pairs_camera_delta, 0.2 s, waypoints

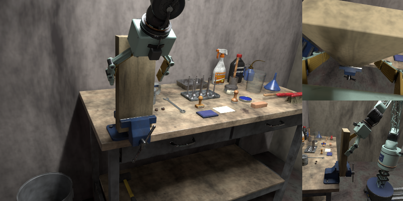R -57 -75 851, -28 56 78, 91 -10 40, 176. Camera 511, 5 -93 -37

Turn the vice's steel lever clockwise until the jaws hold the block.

position x=+11 y=+16 z=-20 rotation rx=+0.5 ry=+0.4 rz=-0.5
